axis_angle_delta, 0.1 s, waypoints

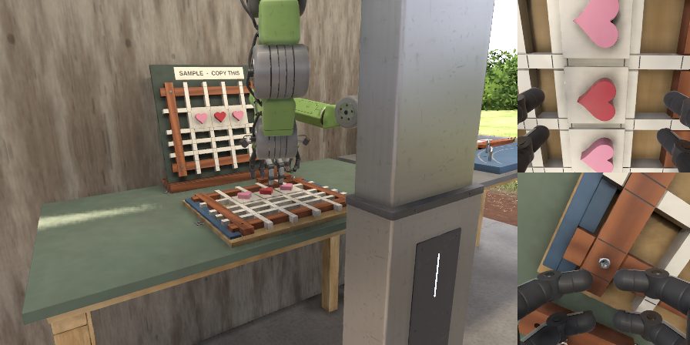R 520 -130 896, -4 0 -100, -50 87 2, 15, tips 19 -15 131, 18 15 130, -18 15 130, -18 -15 130. L 398 43 929, 0 0 -100, 100 -2 0, 100, tips 19 58 147, 18 -58 147, -18 -57 147, -18 58 147. Base. Camera -524 587 1210, 85 -47 -24, -50 -87 -3

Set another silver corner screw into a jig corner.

right position: 7.1 0.4 1.6; rotation: -0.32 0.94 0.10 0.1; gripper: 1.5; thumb: 0.0 -0.1 0.0; index: 0.0 0.0 0.0; middle: 0.0 0.0 0.0; ring: 0.0 0.0 0.0
left position: 0.0 0.1 0.0; gripper: 7.5; thumb: 0.0 -1.0 0.0; index: 0.0 1.8 -0.5; middle: 0.0 1.8 -0.6; ring: 0.0 -1.8 -0.6
base: 0.0 -0.1 0.0
